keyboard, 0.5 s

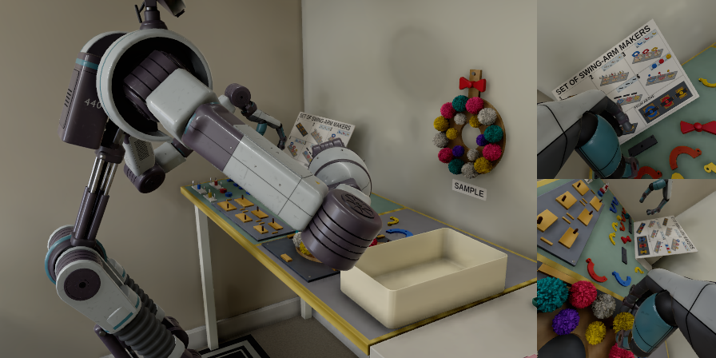R 199 553 1415, 37 93 3, -8 0 100, 26, tips 21 33 153, 33 79 154, 9 80 154. L -14 467 1925, 0 100 0, -89 0 -45, 49, tips 21 -23 153, 33 -93 155, 9 -93 154. Base. Camera 620, -1 29 96, 100 5 0

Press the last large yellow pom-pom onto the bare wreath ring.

R> a1 f4 s3 x13 thumb 1 6 -2 index 0 -2 0 middle -1 -1 0
